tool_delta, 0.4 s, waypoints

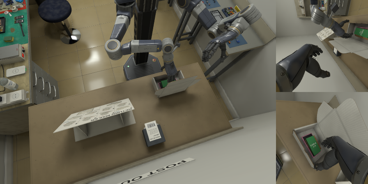R 228 844 452, -20 98 8, 66 20 -73, 79, tips 15 0 124, 21 94 126, 4 94 126, -12 95 122, -27 94 107. L 410 592 406, -2 65 -76, 100 3 -1, 78, tips 15 0 125, 21 -94 125, 4 -94 126, -13 -94 122, -28 -93 108. Base. Camera 983, 3 94 35, 100 -3 0

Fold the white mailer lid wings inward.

R472504500499492446501t500500500i500500500m500499500r500500500l499502500 L583506534511479511501t500501500i500499500m500499500r500499500l500497499 B500500500
